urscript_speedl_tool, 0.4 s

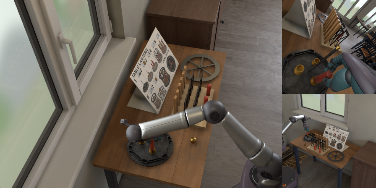R -29 1498 957, 1 100 2, 69 -2 72, 14, tips 15 32 125, 25 60 126, 6 61 125, -11 43 56, -22 42 51. Base. Camera 1631, -4 77 64, 100 5 0

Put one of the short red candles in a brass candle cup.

speedl(in_tool([-0.002, -0.001, 0.035, 0.00, 0.00, 0.00]), a=5)
rq_move(255)
set_thumb([0.000, 0.000, 0.000])
set_index([0.000, 0.000, 0.000])
set_middle([0.000, 0.000, 0.000])
set_ring([0.000, 0.000, 0.000])
set_little([0.000, 0.000, 0.000])
set_base([0.000, 0.000, 0.000])
